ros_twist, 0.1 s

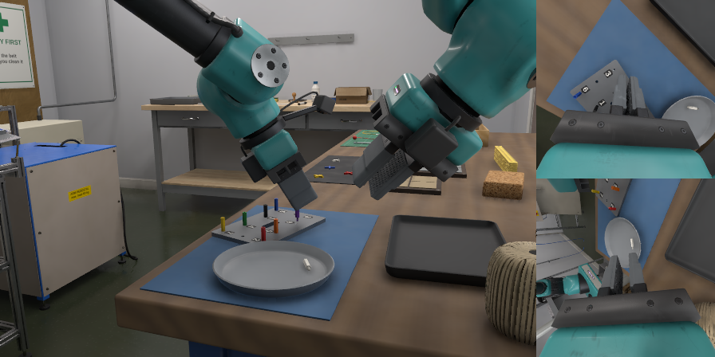R 702 -133 113, -12 67 -73, 57 -55 -61, 14. L 794 21 48, 36 -35 -87, -69 -73 0, 4. Camera 249 -349 224, 77 60 -22, 62 -79 -2

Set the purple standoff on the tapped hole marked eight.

right_twist: {linear: {x: 0.000, y: 0.000, z: 0.000}, angular: {x: 0.00, y: 0.00, z: 0.00}}
right_gripper: {position: 0.014}
left_twist: {linear: {x: -0.008, y: 0.008, z: 0.000}, angular: {x: 0.00, y: 0.00, z: 0.00}}
left_gripper: {position: 0.000}
